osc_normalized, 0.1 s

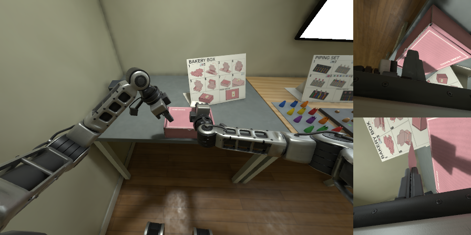R 564 -50 944, 97 9 -22, -22 2 -98, 0. L 473 67 943, 11 -44 -89, 93 37 -7, 0. Base. Camera 121 8 1297, 71 7 -70, 9 -100 0

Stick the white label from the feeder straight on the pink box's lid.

[-0.050, 0.016, -0.005, -0.004, -0.008, 0.062, 1.00, 0.168, -0.013, 0.010, 0.036, -0.081, -0.113, 1.00, 0.000, 0.000, 0.000]
